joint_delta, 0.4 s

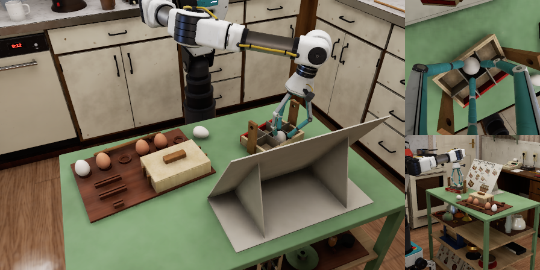R joints 105 7 -104 56 -84 97 10, 644 -11 65, -5 -25 -97, -79 -58 19, 39, tips 0 -27 199, 22 13 200, -22 13 199. Torso joints 254. Base. Camera 1343 -627 737, -72 34 -60, 45 89 -3

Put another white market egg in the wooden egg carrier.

R564566530561525554442501t500500501i501500500m499500500 B500500500
